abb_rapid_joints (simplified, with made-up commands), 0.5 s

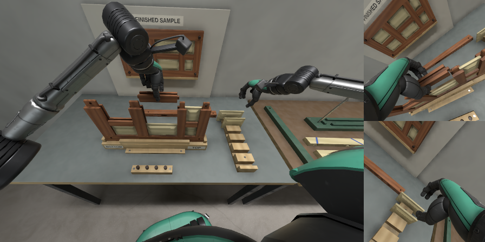R joints 59 104 -63 118 66 -36 39, 465 -459 991, 18 -2 -98, 97 -13 18, 39, tips 15 20 124, 24 74 125, 7 73 125, -10 40 66, -21 39 60. L joints 78 12 -57 101 47 -100 51, 484 -64 1079, -6 -1 -100, -95 31 5, 21, tips 15 -33 124, 22 -69 125, 3 -69 123, -10 -40 66, -22 -39 60. Torso joints 271. Base. Head -18 41. Camera 122 -26 1325, 65 -23 -72, -31 -95 3
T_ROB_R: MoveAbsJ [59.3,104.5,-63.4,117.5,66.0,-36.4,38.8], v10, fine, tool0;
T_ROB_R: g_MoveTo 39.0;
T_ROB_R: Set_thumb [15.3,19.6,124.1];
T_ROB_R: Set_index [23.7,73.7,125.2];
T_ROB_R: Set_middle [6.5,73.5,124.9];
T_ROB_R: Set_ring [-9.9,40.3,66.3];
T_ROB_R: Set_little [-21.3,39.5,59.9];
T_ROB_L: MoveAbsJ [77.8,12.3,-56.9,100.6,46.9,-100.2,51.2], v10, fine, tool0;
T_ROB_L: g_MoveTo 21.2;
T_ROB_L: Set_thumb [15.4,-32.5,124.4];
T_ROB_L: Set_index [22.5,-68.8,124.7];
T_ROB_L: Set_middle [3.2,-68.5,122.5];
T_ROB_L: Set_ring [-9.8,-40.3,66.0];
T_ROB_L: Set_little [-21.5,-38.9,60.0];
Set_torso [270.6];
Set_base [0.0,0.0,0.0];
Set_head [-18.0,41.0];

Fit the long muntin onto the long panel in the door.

T_ROB_R: Set_thumb [15.7,18.9,124.1];
T_ROB_R: Set_index [23.5,74.6,125.3];
T_ROB_R: Set_middle [5.7,73.4,125.4];
T_ROB_R: Set_little [-21.4,39.5,59.6];
T_ROB_L: MoveAbsJ [75.8,13.0,-57.8,101.2,45.7,-98.5,51.3], v40, fine, tool0;
T_ROB_L: g_MoveTo 6.2;
T_ROB_L: Set_thumb [15.1,-47.4,119.9];
T_ROB_L: Set_index [22.7,-62.6,123.0];
T_ROB_L: Set_middle [3.7,-61.4,119.8];
T_ROB_L: Set_little [-21.3,-38.9,59.8];
